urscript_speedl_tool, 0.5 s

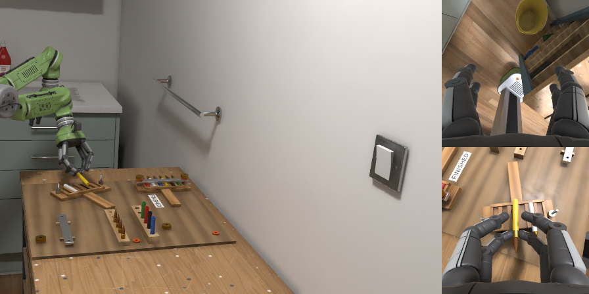R -405 626 1773, 39 79 -47, -76 0 -65, 20, tips 18 -18 146, 18 18 147, -18 11 145, -18 -11 146. L -596 576 2107, 0 100 0, 90 0 -44, 126, tips 18 74 147, 18 -74 147, -18 -74 147, -18 74 147. Base. Camera 701, 3 27 96, 100 -9 0

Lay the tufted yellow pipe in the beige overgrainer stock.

speedl(in_tool([-0.014, 0.000, -0.008, 0.08, 0.08, -0.11]), a=5) # right
rq_move(214) # right
set_thumb([0.000, 0.000, 0.000]) # right
set_index([0.000, 0.000, 0.000]) # right
set_middle([0.000, 0.000, 0.000]) # right
set_ring([0.000, 0.000, 0.000]) # right
speedl(in_tool([0.000, 0.001, 0.000, 0.00, 0.00, 0.00]), a=5) # left
rq_move(0) # left
set_thumb([0.000, 0.000, 0.000]) # left
set_index([0.000, 0.000, 0.000]) # left
set_middle([0.000, 0.000, 0.000]) # left
set_ring([0.000, 0.000, 0.000]) # left
set_base([0.000, 0.000, 0.000])
